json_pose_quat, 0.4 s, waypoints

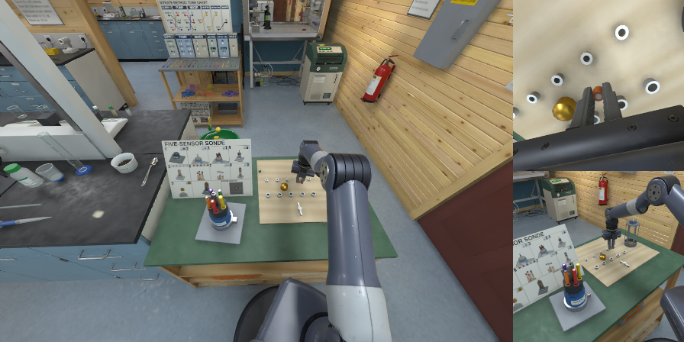R 603 307 61, 0 -1 -100, 28 -96 1, 14. Base. Head 33 49. Camera 8 197 774, 56 36 -75, 54 -84 0
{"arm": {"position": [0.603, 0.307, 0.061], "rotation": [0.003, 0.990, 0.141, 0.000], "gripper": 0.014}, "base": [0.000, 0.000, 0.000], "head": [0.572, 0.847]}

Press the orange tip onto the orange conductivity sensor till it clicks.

{"arm": {"position": [0.528, 0.351, 0.166], "rotation": [0.000, 1.000, 0.015, 0.001], "gripper": 0.000}, "head": [0.570, 0.847]}
